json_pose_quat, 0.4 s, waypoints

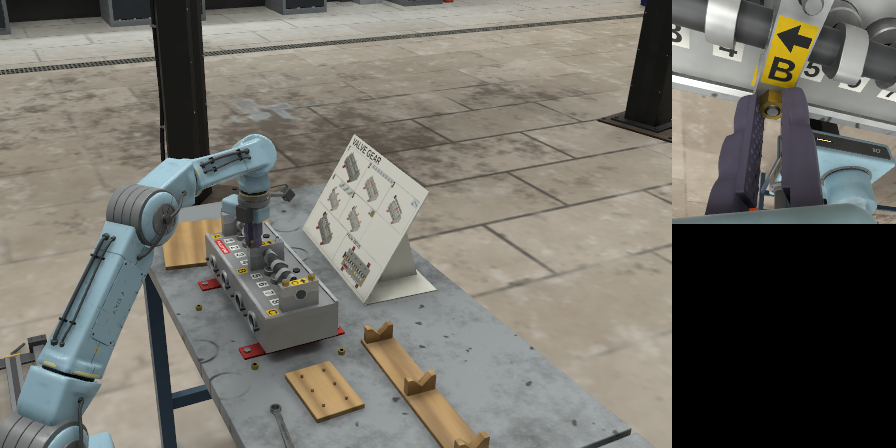R 553 373 181, 0 0 -100, 50 -86 0, 12. Base. Camera 83 -1005 922, 39 81 -43, 90 -43 1
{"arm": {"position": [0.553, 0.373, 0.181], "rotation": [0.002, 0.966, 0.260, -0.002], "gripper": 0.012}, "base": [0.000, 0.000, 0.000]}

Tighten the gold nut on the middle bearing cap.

{"arm": {"position": [0.553, 0.372, 0.181], "rotation": [0.003, 0.966, 0.259, -0.002], "gripper": 0.027}, "base": [0.000, 0.001, 0.000]}
